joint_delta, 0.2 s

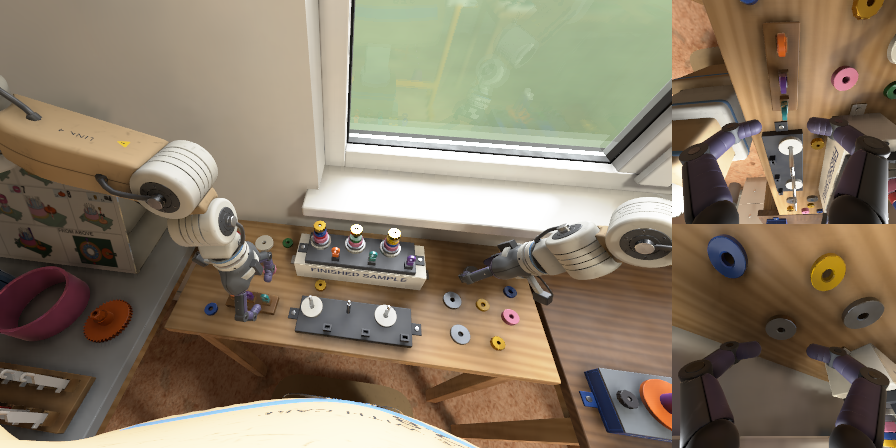R joints 81 52 -107 104 -42 -18 9, 435 -272 31, 33 23 -91, -58 82 0, 48, tips 0 -33 130, 0 32 131. L joints 96 31 -117 122 -59 -9 -7, 301 183 61, -1 -14 -99, 100 -6 0, 48, tips 0 33 130, 0 -32 131. Torso joints 465. Base. Camera 99 8 587, 61 8 -79, 12 -99 0

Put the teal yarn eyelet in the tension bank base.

R496502501487504505497501t500501500i500501500 L500500500500500500500501t500500500i500499500 B500500500
